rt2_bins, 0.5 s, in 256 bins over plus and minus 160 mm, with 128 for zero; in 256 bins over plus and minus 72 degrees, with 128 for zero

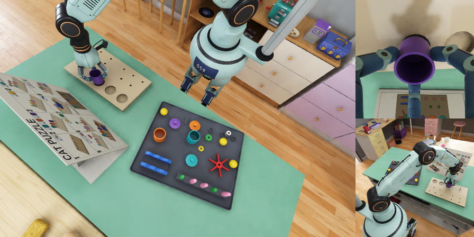R 473 -354 72, 0 -1 -100, 55 84 -1, 44, tips 0 -30 146, 26 15 146, -26 14 146. Base. Camera 697 154 688, -41 -13 -90, -57 81 14

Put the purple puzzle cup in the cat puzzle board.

0 128 129 121 129 129 128 202 128 128 128 128 128 128 128 128 128 128 128 128
